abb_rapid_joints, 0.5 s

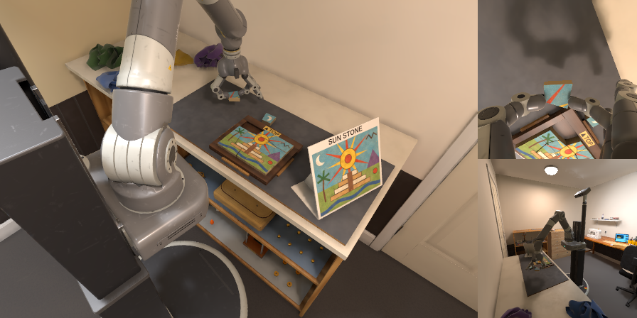R joints -42 41 -13 96 -3 49 38, 566 302 883, 5 -2 -100, 90 -44 5, 35, tips 0 -31 158, 30 107 171, 0 27 160, -30 100 174. Torso joints 764. Base. Camera -64 -411 1570, 46 49 -74, 75 -66 3
MoveAbsJ [-41.9,41.2,-13.4,96.2,-3.0,48.6,38.2], vmax, fine, tool0;
g_MoveTo 34.8;
Set_thumb [0.0,-30.8,158.1];
Set_index [30.3,107.4,170.8];
Set_middle [0.0,27.4,160.2];
Set_ring [-30.3,100.3,174.4];
Set_torso [763.8];
Set_base [0.0,0.0,0.0];

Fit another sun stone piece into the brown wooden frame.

MoveAbsJ [-24.5,33.3,-5.0,111.8,-6.5,37.5,5.2], vmax, fine, tool0;
g_MoveTo 20.0;
Set_thumb [0.0,-26.7,156.8];
Set_index [30.3,107.7,170.7];
Set_middle [0.0,21.2,157.8];
Set_ring [-30.3,100.1,174.6];
Set_base [-0.1,0.0,0.0];
